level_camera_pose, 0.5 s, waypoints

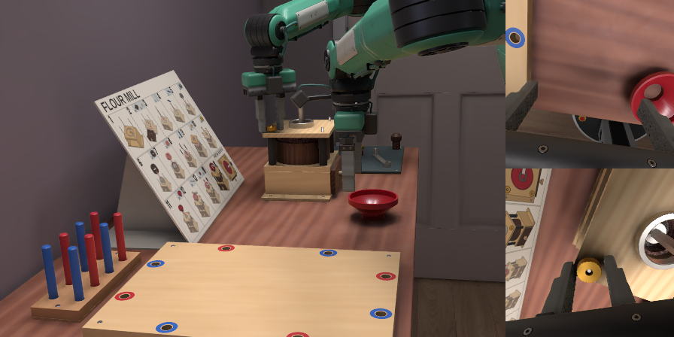R 25 290 1422, 0 100 0, 95 0 31, 32. L 162 328 1124, 0 100 0, 25 0 97, 110. Base. Camera 1253, -1 26 96, 100 6 0
R506572605500600500595500531032 L540582531500600500525500597110 B500500500

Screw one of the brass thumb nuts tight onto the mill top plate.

R506572606500600500514500599032
